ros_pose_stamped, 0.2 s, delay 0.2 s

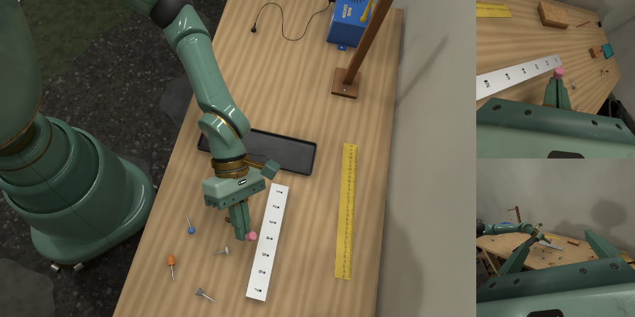R 410 -69 1171, 41 91 -7, 89 -38 26, 110. L 543 332 885, 73 -28 -63, 2 -91 42, 2. Camera 660 234 1573, -33 23 -91, 55 84 1
right_pose: {position: {x: 0.4096, y: -0.0686, z: 1.1713}, orientation: {x: -0.559, y: -0.472, z: -0.617, w: 0.291}}
right_gripper: {position: 0.1100}
left_pose: {position: {x: 0.5428, y: 0.3319, z: 0.8851}, orientation: {x: 0.898, y: 0.092, z: 0.384, w: 0.193}}
left_gripper: {position: 0.0019}

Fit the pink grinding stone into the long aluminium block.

left_pose: {position: {x: 0.5518, y: 0.3640, z: 0.8849}, orientation: {x: 0.871, y: 0.025, z: 0.481, w: 0.096}}
left_gripper: {position: 0.0003}
